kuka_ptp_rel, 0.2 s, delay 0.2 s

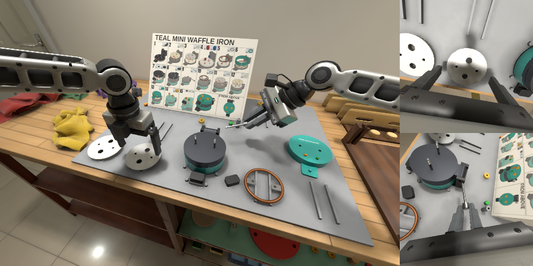R joints 88 52 -90 94 111 -56 109, 516 -146 98, 19 59 -78, 93 15 35, 14. L joints 111 42 -118 104 102 -73 -138, 439 185 63, 0 0 -100, -26 -97 0, 110. Torso joints 395. Base. Head 1 42. Camera 124 2 404, 74 1 -67, 2 -100 0

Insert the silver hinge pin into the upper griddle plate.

R: PTP_REL {A1 -2.44, A2 -0.35, A3 0.19, A4 -2.44, A5 5.80, A6 -1.69, A7 7.02}
R: GRIP(8.3)
